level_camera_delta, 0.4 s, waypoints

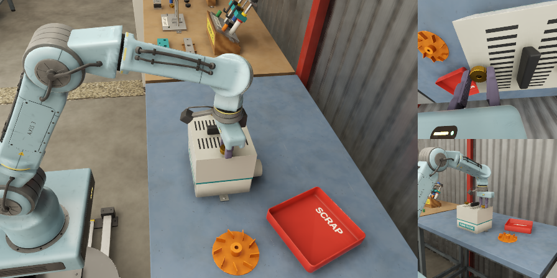R 56 551 578, -1 100 0, -24 0 97, 28. Base. Camera 715, 2 68 73, 100 -3 0

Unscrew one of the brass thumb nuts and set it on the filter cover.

R490500492501404500472 B500500500
